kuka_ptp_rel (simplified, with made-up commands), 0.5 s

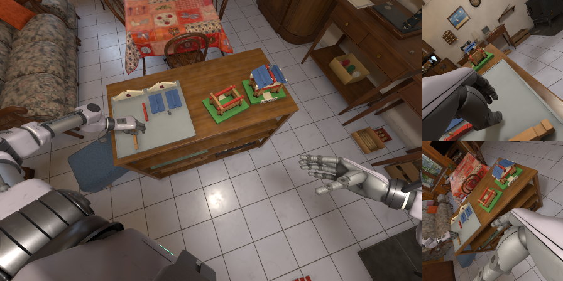R joints -35 128 120 12 36 167, 399 -174 427, -50 80 -33, 77 24 -59, 96, tips 15 -12 123, 26 105 124, 5 106 125, -16 106 122, -40 102 103. L joints -33 74 82 143 -39 -97, 312 545 74, 14 -12 -98, -74 65 -18, 23, tips 15 -28 124, 22 -66 126, 5 -66 126, -11 -40 66, -27 -38 59. Torso joints 770. Base. Head 30 69. Camera 209 28 838, 31 18 -93, 50 -87 0

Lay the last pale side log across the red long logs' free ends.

R: PTP_REL {A1 -0.04, A2 0.06, A3 0.04, A4 0.16, A5 -0.05, A6 -0.15}
L: PTP_REL {A1 -1.01, A2 -1.76, A3 -8.35, A4 4.79, A5 -6.71, A6 -8.84}
L: GRIP(23.6)
